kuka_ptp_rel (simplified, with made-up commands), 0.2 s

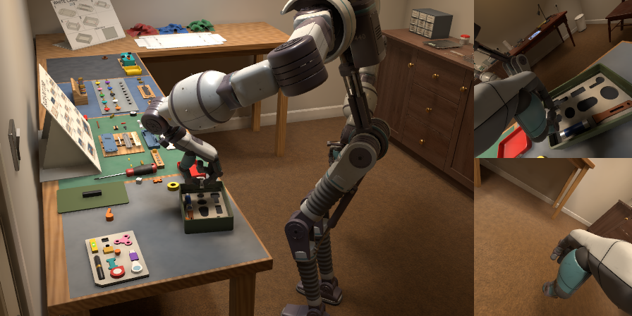R joints 11 63 -86 110 -23 -82 160, 74 -415 515, 0 -1 -100, 50 -86 1, 60, tips 22 18 153, 30 98 155, 6 98 154. L joints 96 108 -104 112 108 -91 -142, 232 618 902, 1 0 -100, 78 62 1, 0, tips 24 -43 133, 27 -71 135, 9 -56 79. Torso joints 502. Base. Camera -431 1791 1676, 38 -81 -45, -90 -43 2

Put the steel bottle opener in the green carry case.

R: PTP_REL {A1 -0.06, A2 -0.09, A3 -0.04, A4 -0.17, A5 0.03, A6 0.09, A7 0.03}
R: GRIP(60.0)
L: PTP_REL {A1 -0.61, A2 1.06, A3 -0.22, A4 0.29, A5 -1.15, A6 -0.04, A7 -2.57}
SET_torso({t1 0.9})
